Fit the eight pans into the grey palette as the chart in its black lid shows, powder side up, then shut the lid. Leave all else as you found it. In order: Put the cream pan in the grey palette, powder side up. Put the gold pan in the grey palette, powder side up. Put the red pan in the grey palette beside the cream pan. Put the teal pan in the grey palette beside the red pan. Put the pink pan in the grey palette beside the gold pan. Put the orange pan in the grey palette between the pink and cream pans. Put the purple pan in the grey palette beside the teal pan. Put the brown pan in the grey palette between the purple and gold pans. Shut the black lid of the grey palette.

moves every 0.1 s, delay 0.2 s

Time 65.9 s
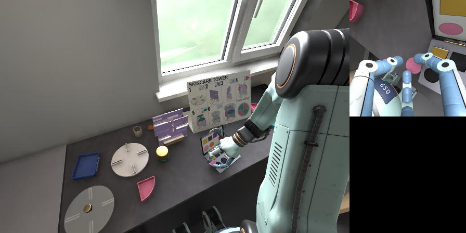C545 R549655330443581487579558518026t500482645i520509647m480510647e561527304

R505503500500503499500
hold
hold
hold
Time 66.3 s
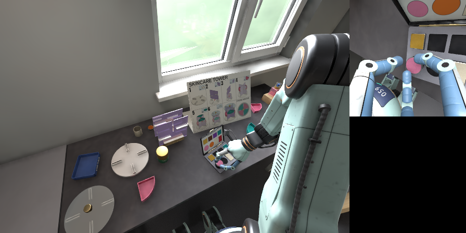C545 R557658331445583495583556508026t500482645i520509647m480510647e565528304

hold
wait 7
R500502500
R500505500
R500505500
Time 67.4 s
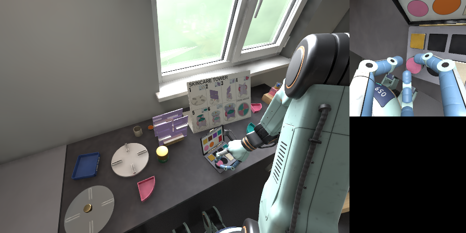C545 R557658331445583495583555508026t500482645i520509647m480510647e565528304

R500503500
hold
hold
hold
